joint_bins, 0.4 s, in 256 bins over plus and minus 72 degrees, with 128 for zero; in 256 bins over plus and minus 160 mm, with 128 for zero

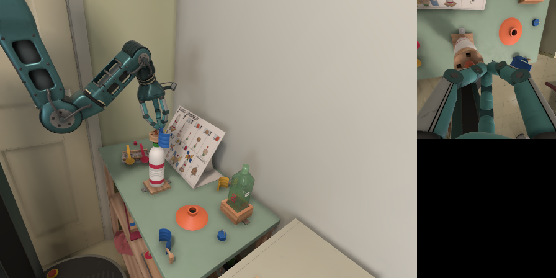R joints -16 5 130 20 -105 126, 415 93 300, 22 -22 -95, -27 -95 15, 0, tips 0 -7 154, 8 5 154, -7 4 154. Torso joints 834. Base. Camera 306 -601 587, 37 82 -43, 93 -36 11

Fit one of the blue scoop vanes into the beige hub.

128 127 126 128 131 127 0 128 130 127 126 127 126 132 126 126 128 128 128 128
